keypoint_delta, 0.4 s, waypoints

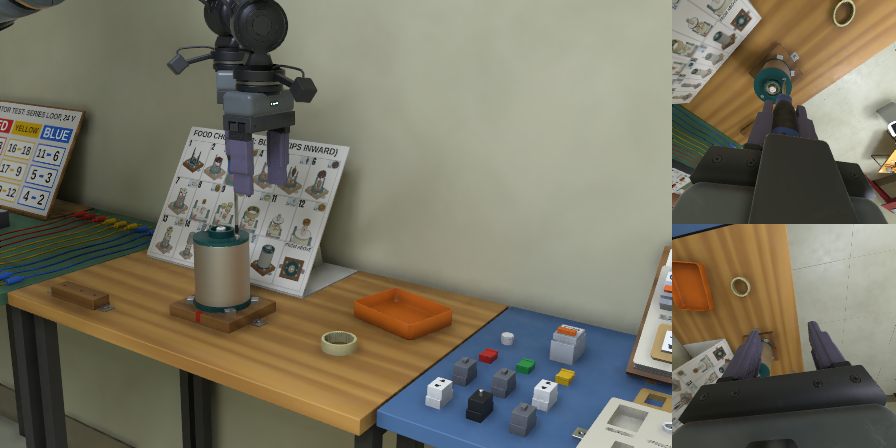R -100 225 1030, 0 100 1, -56 1 -83, 62. L -161 212 1232, 1 100 0, 9 0 -100, 30. Base. Camera 514, 0 27 96, 100 -1 0

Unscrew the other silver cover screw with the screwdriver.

R500500500 L487480509483500533517500466 B500500500
